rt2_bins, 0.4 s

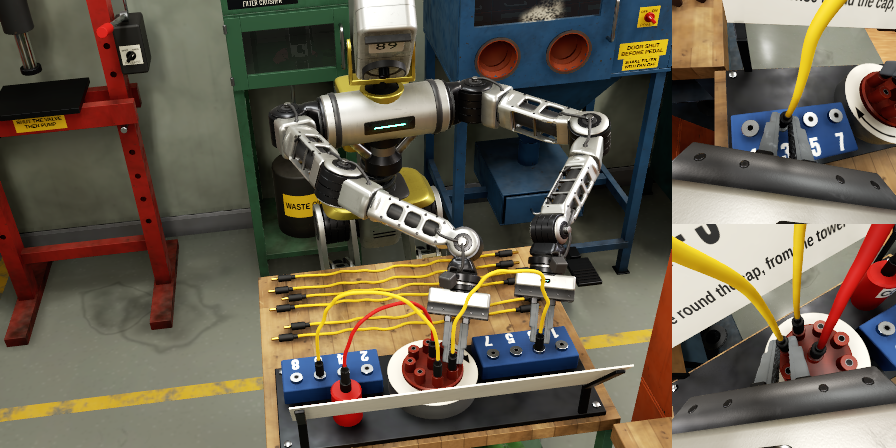R 680 -25 106, 64 -30 -71, -42 -91 1, 14. L 643 161 79, 64 -29 -71, -41 -91 0, 14. Base. Camera 1681 -372 1168, -80 12 -58, 19 98 -6

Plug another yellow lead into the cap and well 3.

0 128 128 128 127 129 128 200 128 128 128 127 128 128 200 128 128 128
